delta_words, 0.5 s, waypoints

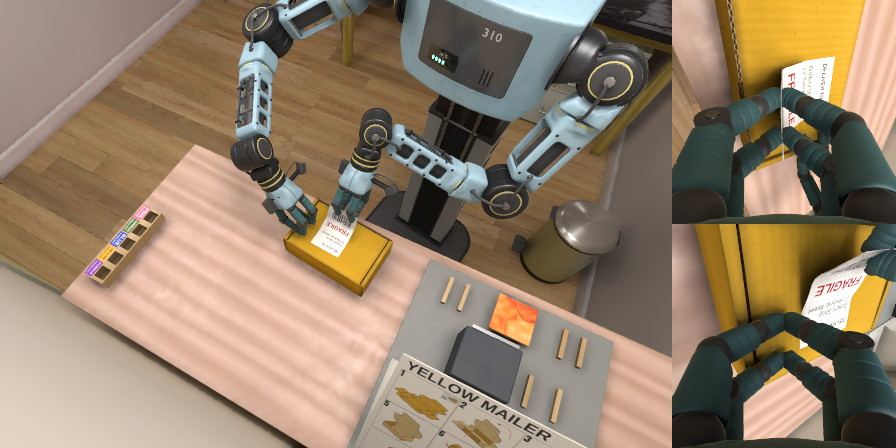R -71 825 442, 46 82 -34, 69 -57 -44, 0, tips 18 -5 129, 19 5 129, -19 4 130, -19 -6 129. L 25 794 457, -25 89 -38, -49 -46 -74, 0, tips 19 3 130, 19 -7 130, -19 -6 130, -19 4 130. Base. Camera 911, 0 88 48, 100 0 0

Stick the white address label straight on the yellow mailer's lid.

R right 0t500503498i500494496m500493495r500506496 L left 9 up 26 near 14 tipnear 2 cw 1 tipleft 1t499477485i500535473m500534474r500465472 B500500500
